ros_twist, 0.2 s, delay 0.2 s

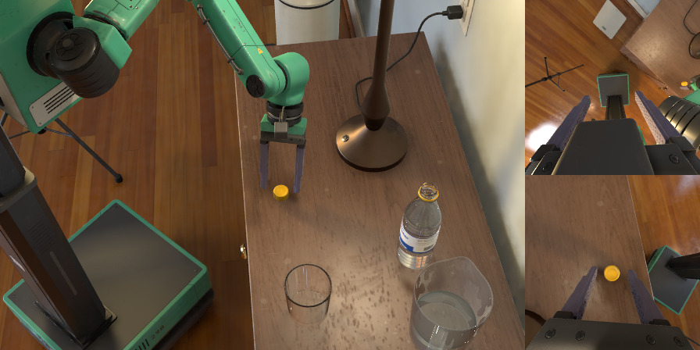R 250 -458 32, -37 -21 -91, -50 87 1, 54. L 391 -18 422, 0 0 -100, 0 -100 0, 80. Camera -325 -984 1098, 43 43 -80, 65 -76 -6

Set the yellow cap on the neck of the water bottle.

right_twist: {linear: {x: -0.001, y: 0.000, z: -0.006}, angular: {x: 0.00, y: 0.00, z: 0.00}}
right_gripper: {position: 0.054}
left_twist: {linear: {x: 0.000, y: 0.000, z: 0.000}, angular: {x: 0.00, y: 0.00, z: 0.00}}
left_gripper: {position: 0.080}
